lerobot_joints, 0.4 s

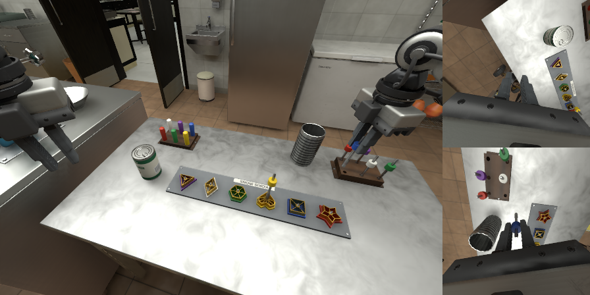R joints 88 59 -78 97 -90 100 -59, 456 -310 164, 1 0 -100, -99 -13 -1, 18. L joints 131 73 -109 127 111 -99 90, 315 285 233, 0 0 -100, 59 -81 0, 20. Torso joints 256. Base. Head 3 43. Camera 123 4 451, 73 4 -68, 5 -100 0
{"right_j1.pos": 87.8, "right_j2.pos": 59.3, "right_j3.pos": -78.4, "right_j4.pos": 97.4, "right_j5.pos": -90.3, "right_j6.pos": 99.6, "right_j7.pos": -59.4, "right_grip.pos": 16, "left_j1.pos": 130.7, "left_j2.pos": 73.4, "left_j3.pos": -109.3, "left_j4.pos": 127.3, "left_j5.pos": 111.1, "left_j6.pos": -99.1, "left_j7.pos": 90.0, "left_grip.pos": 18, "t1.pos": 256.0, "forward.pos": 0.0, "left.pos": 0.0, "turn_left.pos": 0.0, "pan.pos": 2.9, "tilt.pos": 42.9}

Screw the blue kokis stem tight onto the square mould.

{"right_j1.pos": 87.2, "right_j2.pos": 57.7, "right_j3.pos": -78.6, "right_j4.pos": 109.9, "right_j5.pos": -88.4, "right_j6.pos": 99.0, "right_j7.pos": -90.7, "right_grip.pos": 0, "left_j1.pos": 130.6, "left_j2.pos": 73.5, "left_j3.pos": -109.4, "left_j4.pos": 127.4, "left_j5.pos": 110.9, "left_j6.pos": -98.9, "left_j7.pos": 90.0, "left_grip.pos": 18, "t1.pos": 257.3, "forward.pos": 0.0, "left.pos": 0.0, "turn_left.pos": 0.0, "pan.pos": 2.9, "tilt.pos": 42.9}
